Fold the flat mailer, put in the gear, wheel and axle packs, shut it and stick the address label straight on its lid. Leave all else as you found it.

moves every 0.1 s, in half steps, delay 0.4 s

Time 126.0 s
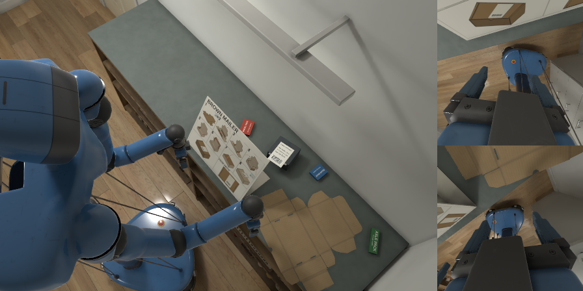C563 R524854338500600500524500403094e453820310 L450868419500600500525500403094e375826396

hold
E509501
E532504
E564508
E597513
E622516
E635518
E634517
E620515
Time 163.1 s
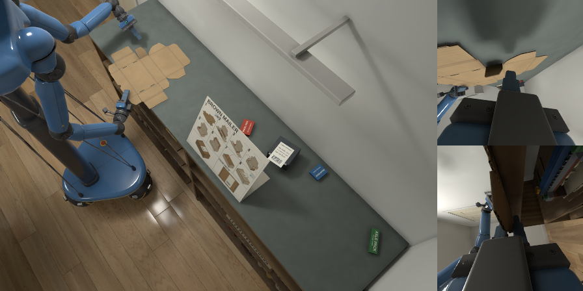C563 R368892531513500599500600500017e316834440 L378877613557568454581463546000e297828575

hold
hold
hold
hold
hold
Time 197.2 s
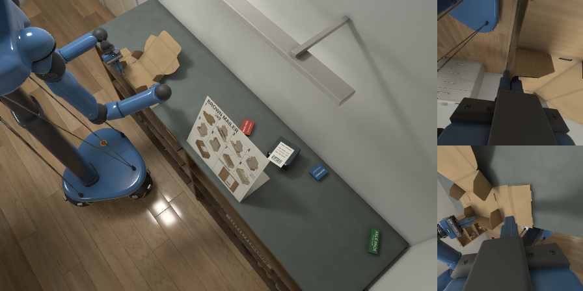C563 R412877511464577553547564440000e358836460 L356884557530588463578499562007e269838539

R462510549
R464468543 L500508497503500502500
R473436535 L501518496509500507500
R473428535 L504522495511500509500
R467434542502500501525 L505520494511500509500
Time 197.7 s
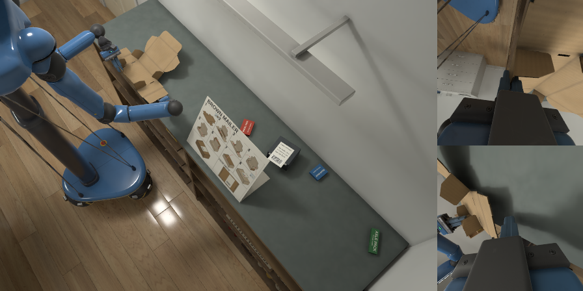C563 R413889510456571556543571444000e360836461 L355880558535583456578500562007e269838539

R458450553 L502514497
R458468553500498500508
R489488511
R523506467502500501500
R538522451502500501491
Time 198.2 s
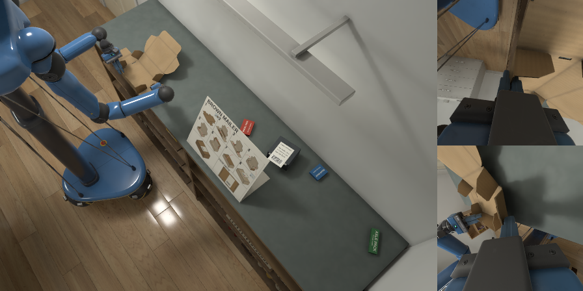C563 R404874521457571556543570444000e353837462 L356884556530588463579499562007e269838539

R539536454 L501500498502500501533
R533544458
R530544462 L498494503499500502540
R517526478 L488466516499500502540
L482438529502502501540
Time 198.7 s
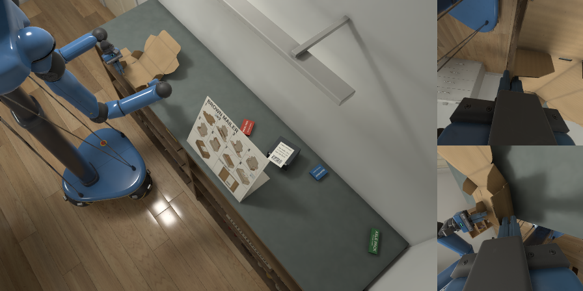C563 R405874519457571556544571444000e356836461 L356885557530588463578499562007e269838539

L495444539507502508540
L514466547513502516540
L530482549519502520532
L539492551525500523514
L542496553525500523500
